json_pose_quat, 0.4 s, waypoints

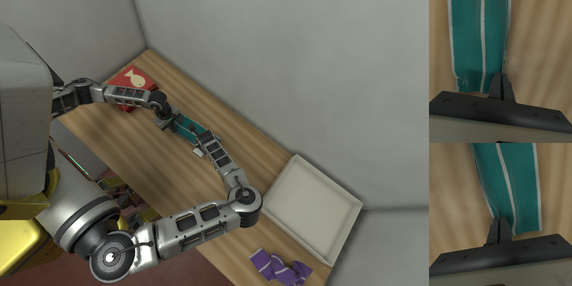R 449 -122 796, 13 15 -98, 99 7 14, 2. L 425 45 797, 2 -23 -97, -100 5 -3, 3. Base. Camera 216 -298 1653, 31 17 -94, 64 -77 8
{"right": {"position": [0.449, -0.122, 0.796], "rotation": [0.003, -0.673, -0.733, -0.099], "gripper": 0.002}, "left": {"position": [0.425, 0.045, 0.797], "rotation": [0.074, 0.684, -0.720, 0.091], "gripper": 0.003}, "base": [0.000, 0.000, 0.000]}

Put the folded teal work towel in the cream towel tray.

{"right": {"position": [0.436, -0.124, 0.791], "rotation": [0.007, -0.686, -0.721, -0.102], "gripper": 0.003}, "left": {"position": [0.425, 0.045, 0.794], "rotation": [0.075, 0.685, -0.720, 0.088], "gripper": 0.004}}
